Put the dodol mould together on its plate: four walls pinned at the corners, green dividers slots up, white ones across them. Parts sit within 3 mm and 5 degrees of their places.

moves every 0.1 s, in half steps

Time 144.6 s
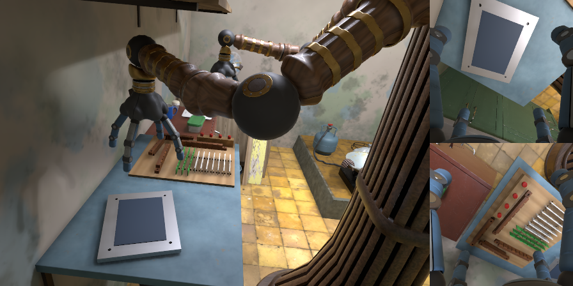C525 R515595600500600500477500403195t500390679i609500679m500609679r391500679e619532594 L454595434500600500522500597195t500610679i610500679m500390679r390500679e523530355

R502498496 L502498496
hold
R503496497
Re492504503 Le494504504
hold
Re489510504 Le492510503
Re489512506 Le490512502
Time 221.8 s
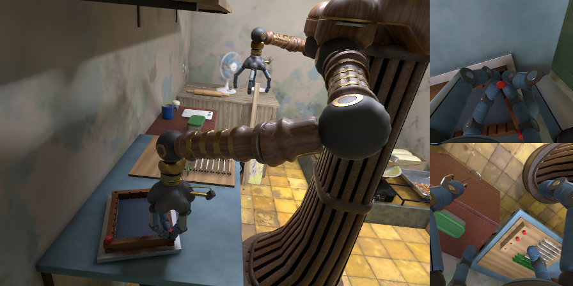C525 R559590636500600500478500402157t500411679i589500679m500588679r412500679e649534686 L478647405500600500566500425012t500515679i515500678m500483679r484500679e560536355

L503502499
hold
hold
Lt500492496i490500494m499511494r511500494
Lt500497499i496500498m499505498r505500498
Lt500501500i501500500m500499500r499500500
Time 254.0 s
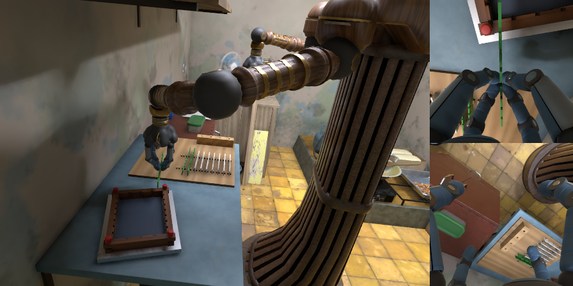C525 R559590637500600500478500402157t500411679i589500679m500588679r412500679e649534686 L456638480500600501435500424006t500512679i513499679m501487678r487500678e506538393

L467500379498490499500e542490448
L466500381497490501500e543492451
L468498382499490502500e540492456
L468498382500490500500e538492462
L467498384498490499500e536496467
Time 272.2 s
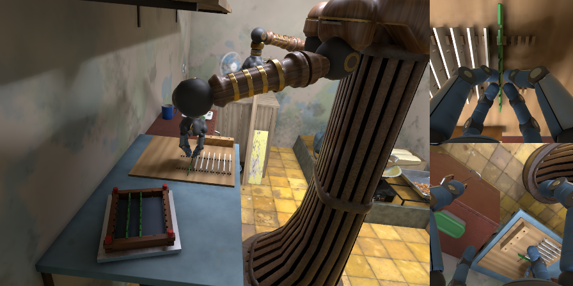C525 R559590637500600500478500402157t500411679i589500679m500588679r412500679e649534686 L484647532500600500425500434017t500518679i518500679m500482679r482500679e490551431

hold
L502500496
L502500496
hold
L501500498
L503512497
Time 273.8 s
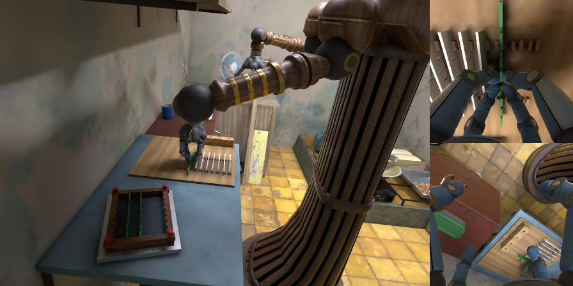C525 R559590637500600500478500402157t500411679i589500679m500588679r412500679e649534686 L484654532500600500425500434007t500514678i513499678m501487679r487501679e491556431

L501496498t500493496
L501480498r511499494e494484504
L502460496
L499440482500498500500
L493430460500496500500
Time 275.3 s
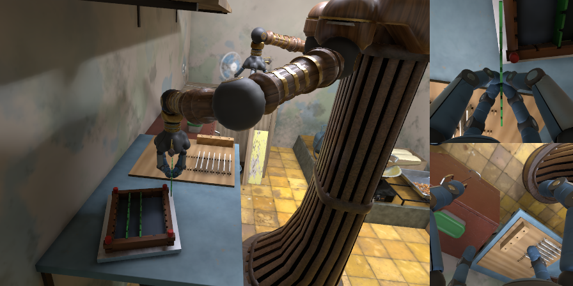C525 R559590636500600500478500402157t500411679i589500679m500588679r412500679e649534686 L468639469500600501439501421007t500513678i513499678m501487678r488501678e517538381

L472498373499490502500i490503494m498510494e558478446
L472500377497488501500
L473504384498490499500
L476510398500492500500
L486518431499494502500
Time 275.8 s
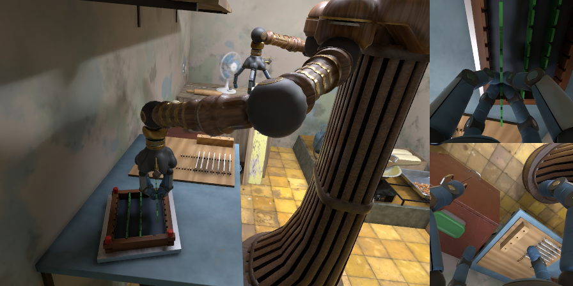C525 R559590636500600500478500402157t500411679i589500679m500588679r412500679e649534686 L461640436501600501446501416007t500513678i513500678m501487678r488501678e532535368

L493524465e505508498
L497518486
hold
hold
hold
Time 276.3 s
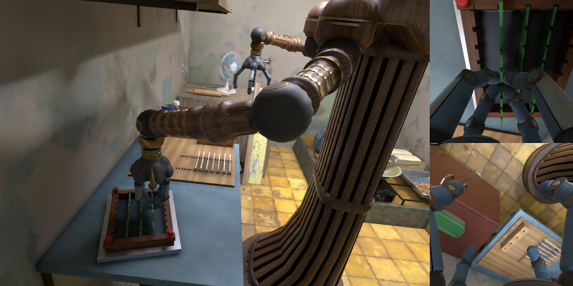C525 R559590636500600500478500402157t500411679i589500679m500588679r412500679e649534686 L459644431500600500447500415007t500513678i513500678m501487678r488501678e534536367

L504498500500498500500t500493496m497510495r511497494
hold
L502500501498500499500
L501504503496502500500
L502506501493502501500
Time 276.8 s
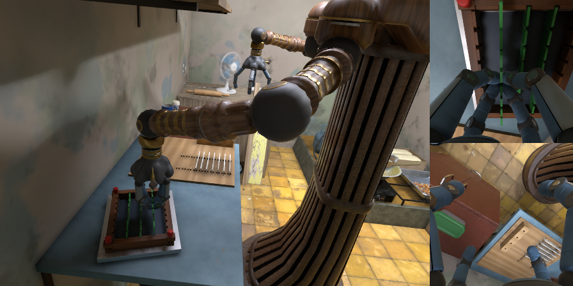C525 R559590636500600500478500402157t500411679i589500679m500588679r412500679e649534686 L459644431500600498447499415007t500513678i513499678m500487678r487501678e533536368

L502506501
L502506501i491504495
L504508500
L502508501
L501504503502500501500
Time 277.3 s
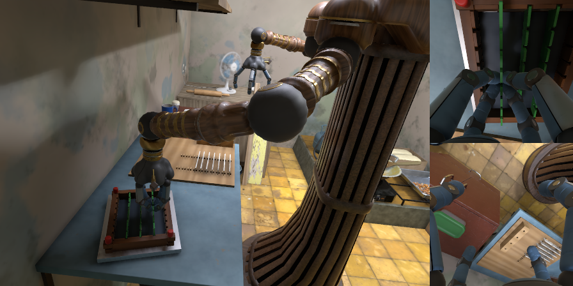C525 R559590636500600500478500402157t500411679i589500679m500588679r412500679e649534686 L460646431500600496447497415007t500513678i513500678m500487678r487501678e532537369

L500504504
L502506501504500502500
L503508499
L503508497
L503508499
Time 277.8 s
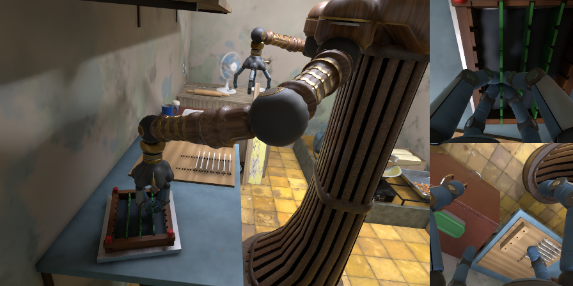C525 R559590636500600500478500402157t500411679i589500679m500588679r412500679e649534686 L459649432499600499447498415007t500513678i513500678m500487678r487501678e533539369

L501510498
L501510498
L503510499
L503508499m496511494
L503506499
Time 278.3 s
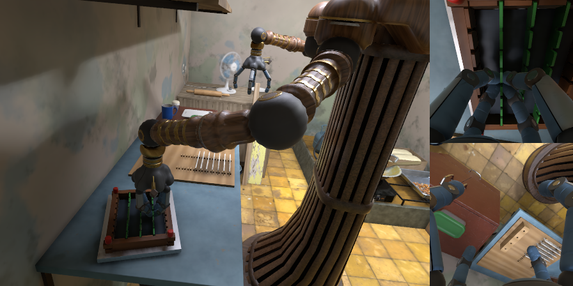C525 R559590636500600500478500402157t500411679i589500679m500588679r412500679e649534686 L460652431499600498447498415007t500513678i513500678m500487678r487501678e533541369

L502504501
L502502501
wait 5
L502500501
hold
hold
Li493504496m497509495r510497495
Lt500497498i497502498m499504498r504499498
Lt500501500i501500500m500499500r499500500
Lt500501500i501500500
Lt500502500i502500500m499498500r498500500
Lt500502500i502500500m499498500r497499500
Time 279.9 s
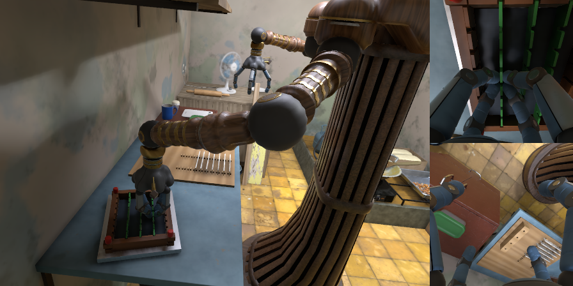C525 R559590636500600500478500402157t500411679i589500679m500588679r412500679e649534686 L460652432499600498447498415010t500515678i515499678m501485678r486501679e533542369

Lt500504500i504501500m499495500r495499500
Lt500504500m499495500
Lt500502500r496500500
Lt500501500i502500500
L502496501r498500500
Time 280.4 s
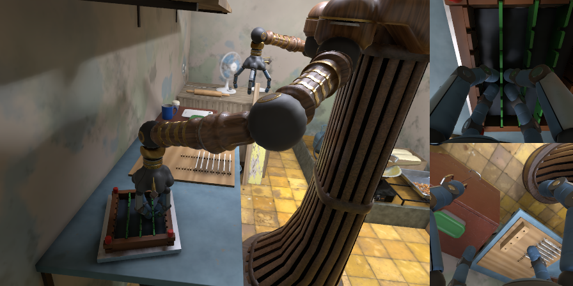C525 R559590636500600500478500402157t500411679i589500679m500588679r412500679e649534686 L460653432499600498447498415019t500519678i519500678m500480678r481501678e533542369

L502480501t500501500
L502462501t500499501i500500501m500501501r501499501e497474497
L511452524502502501500t500499500i498500499m500503499r503499499e491470501
L521454559502504501500t500500501i500500501m500501500r501499500
L529470591501508498500t500499500i499500500m500501500r501500500
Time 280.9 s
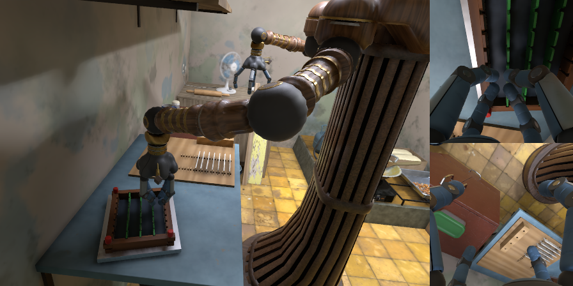C525 R559590636500600500478500402157t500411679i589500679m500588679r412500679e649534686 L462643440499600499445499416018t500519679i519500679m500482678r482500678e531536369

L533486610501510498500
L537496618500510500500e444512545
L538498619500510500500e438510554
L541498618501510498500
L541498618501510498500
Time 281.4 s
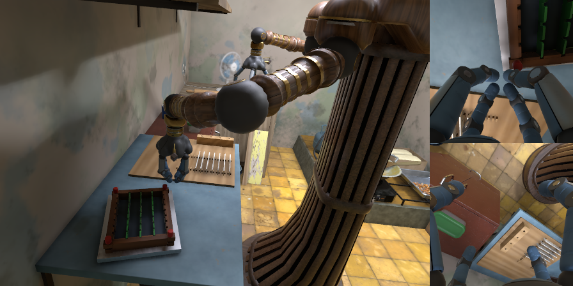C525 R559590636500600500478500402157t500411679i589500679m500588679r412500679e649534686 L472642473499600499438499422017t500518679i518500679m500482679r482500679e517539381

L540500619501510498500
L537500618502510501500e438520578
L538500619502510501500
L539498617501510498500
L539498617503510499500
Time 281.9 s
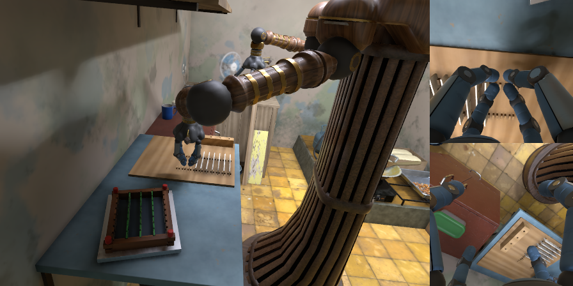C525 R559590637500600500478500402157t500411679i589500679m500588679r412500679e649534686 L482642503500600499431499428016t500518679i518500679m500482679r482500679e500546404

L537500616502510501500e451518599
L535504606502510501500
L531510596503510499500
L522518566
L514524534502504501500
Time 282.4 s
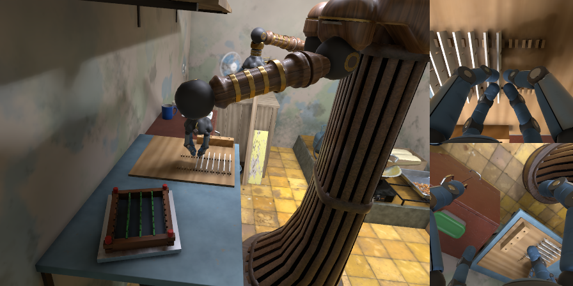C525 R559590637500600500478500402157t500411679i589500679m500588679r412500679e649534686 L490645531500600500425500434016t500518679i518500679m500482679r482500679e491552428

L507518509
L504506500
hold
hold
hold
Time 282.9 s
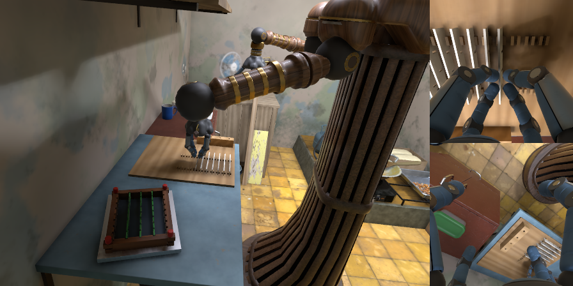C525 R559590637500600500478500402157t500411679i589500679m500588679r412500679e649534686 L491647532500600500425500434016t500518679i518500679m500482679r482500679e491554430

hold
hold
L500498496
hold
hold
hold
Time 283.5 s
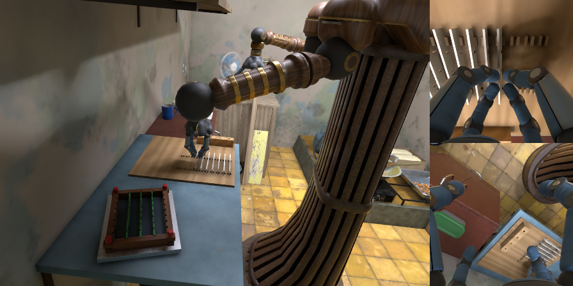C525 R559590637500600500478500402157t500411679i589500679m500588679r412500679e649534686 L491647532500600500425500434016t500518679i518500679m500482679r482500679e491553429

L505514498
L508530497
L503536497
L496530498t500497500i498500500m500503500r503500500
L496518498t500495500i495500500m500505500r505500500
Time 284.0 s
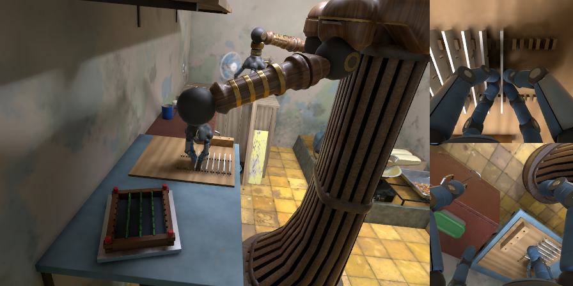C525 R559590637500600500478500402157t500411679i589500679m500588679r412500679e649534686 L491654532500600500425500434016t500517679i518500679m500482679r482500679e492557430

Lt500495500m500505500r505500500e497496507
Lt500495500i495500500m500506500r506500500
Lt500499499i498500499m500502499r502500499
L502498496500498500500t500496497i494500496m500507495r506500496
Lt500493495i490501493m499511492r510500493
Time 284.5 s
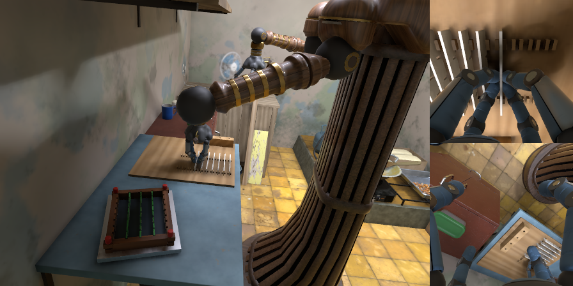C525 R559590637500600500478500402157t500411679i589500679m500588679r412500679e649534686 L491654532500600500425500434009t500514679i515500679m500485680r486500679e492557431

L501500498500500500500t500491495i488501493m499513492r512499493
L501496498m499512494
L503480499i490501495r510499495
L502460496m499511494
L497440481500494500500
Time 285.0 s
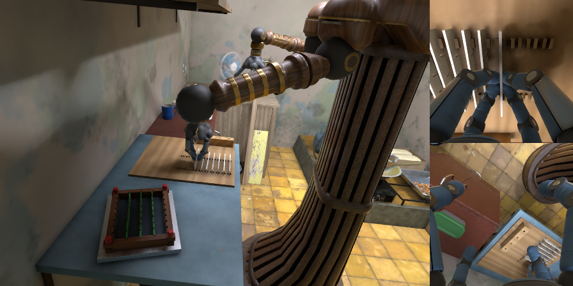C525 R559590637500600500478500402157t500411679i589500679m500588679r412500679e649534686 L490650532500600500425500434006t500513678i514499678m501487678r487501678e491555430

L493430460500484500500
L479444426500468500500
L471470394501454498500e536484405
L467488379501448498500e549492395
L467496375500448500500e556496400
